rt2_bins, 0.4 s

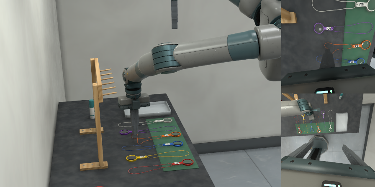R 479 -211 488, 0 0 -100, 0 -100 0, 128. L 656 -22 49, 0 0 -100, -94 -34 0, 0. Camera 449 1838 906, 9 -94 -34, -100 -8 -4

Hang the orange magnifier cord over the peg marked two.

0 128 128 128 128 128 128 0 82 113 186 127 128 123 255
